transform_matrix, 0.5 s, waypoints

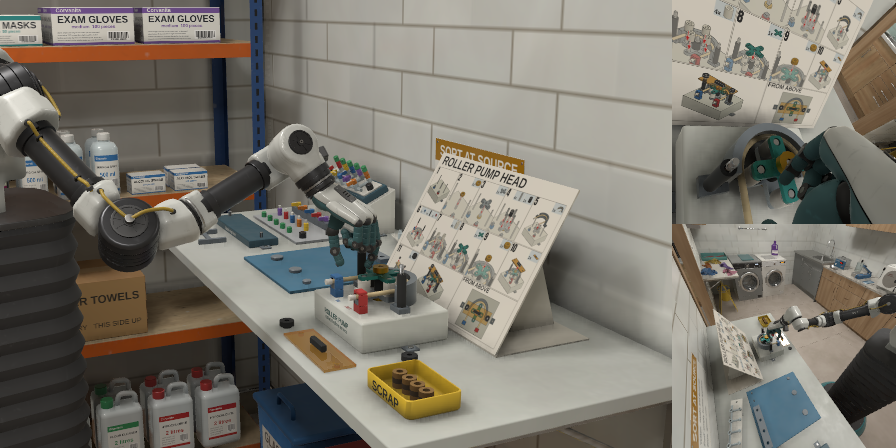R 468 -560 122, 1 0 -100, 61 -79 0, 22, tips 15 21 124, 15 72 125, 6 43 74, -10 40 66, -22 39 59. Base. Camera -450 -1739 554, 58 78 -24, 80 -60 0
matrix: 0.791 0.612 0.005 0.468 0.612 -0.791 0.000 -0.560 0.004 0.003 -1.000 0.122; gripper: 0.022; thumb: 0.015 0.021 0.124; index: 0.015 0.072 0.125; middle: 0.006 0.043 0.074; ring: -0.010 0.040 0.066; little: -0.022 0.039 0.059
base: 0.000 0.000 0.000

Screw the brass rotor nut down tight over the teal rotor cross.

matrix: 0.761 0.648 0.000 0.491 0.648 -0.761 0.002 -0.587 0.002 -0.002 -1.000 0.120; ring: -0.010 0.040 0.065; little: -0.021 0.039 0.059
base: 0.001 0.000 0.002
